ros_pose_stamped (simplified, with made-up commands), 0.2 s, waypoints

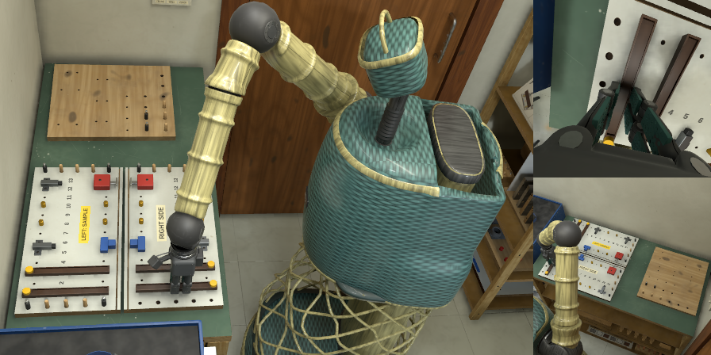R 516 247 46, 1 -1 -100, 15 -99 1, 19. Base. Camera 479 1203 1472, -9 -69 -72, -99 -1 14
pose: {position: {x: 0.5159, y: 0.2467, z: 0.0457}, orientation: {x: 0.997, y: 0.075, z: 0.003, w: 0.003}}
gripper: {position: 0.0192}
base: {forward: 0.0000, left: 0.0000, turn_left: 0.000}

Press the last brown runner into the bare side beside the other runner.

pose: {position: {x: 0.5160, y: 0.2468, z: 0.0440}, orientation: {x: 0.997, y: 0.075, z: 0.003, w: 0.003}}
gripper: {position: 0.0000}
